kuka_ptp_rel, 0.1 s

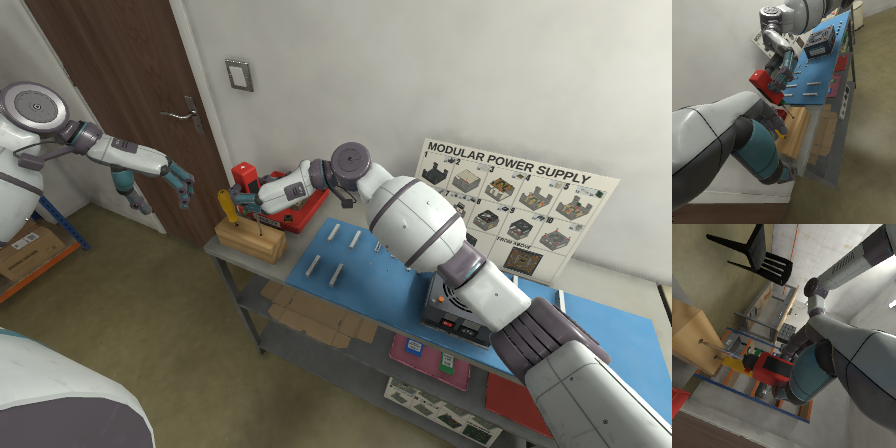R joints 65 4 -62 85 108 -54 -140, 574 400 1091, 29 92 -27, -96 30 -1, 36, tips 22 28 153, 30 84 154, 6 84 155. L joints 0 60 34 108 94 -89 -45, 469 565 1080, 0 0 -100, -63 78 0, 58, tips 21 -19 153, 30 -97 155, 5 -97 155. Torso joints 541. Base. Head 20 46. Camera 140 28 1521, 66 24 -72, 34 -94 0

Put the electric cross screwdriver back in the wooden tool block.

R: PTP_REL {A1 -0.15, A2 -0.03, A3 -0.03, A4 -0.13, A5 -0.03, A6 -0.01, A7 -0.22}
R: GRIP(21.0)
